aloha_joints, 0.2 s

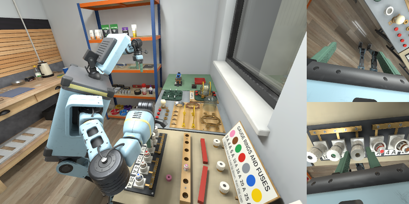R joints 102 85 -66 141 -86 95 -97, 321 -344 929, 0 0 -100, -45 -89 0, 42. L joints 160 47 -103 93 -61 106 -133, 479 282 1157, 0 0 -100, 0 -100 0, 110. Torso joints 379. Base. Camera 164 -874 1461, 30 83 -47, 93 -37 -6
[2.793, 0.826, -1.799, 1.629, -1.070, 1.847, -2.322, 1.00, 1.776, 1.485, -1.150, 2.468, -1.493, 1.664, -1.693, 0.39, 0.379, 0.000, 0.000, 0.000]

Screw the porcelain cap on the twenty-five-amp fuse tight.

[2.793, 0.826, -1.799, 1.629, -1.070, 1.847, -2.322, 1.00, 1.755, 1.484, -1.128, 2.468, -1.495, 1.668, -1.195, 0.02, 0.380, 0.000, 0.000, 0.000]
